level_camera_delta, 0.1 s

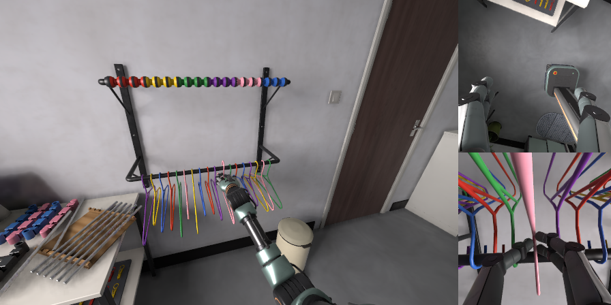R -25 441 723, -25 16 95, -97 0 -26, 2, tips 0 -10 145, 12 9 146, -12 9 146. L -494 290 -36, 1 100 0, 87 0 50, 126, tips 0 75 145, 12 -74 147, -12 -74 147. Base. Head -30 23. Camera 642, 0 39 92, 100 0 0

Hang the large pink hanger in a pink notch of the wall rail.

R507484473498500500498t500505498i500497499m500497499 L500500500500500500500 B500500500
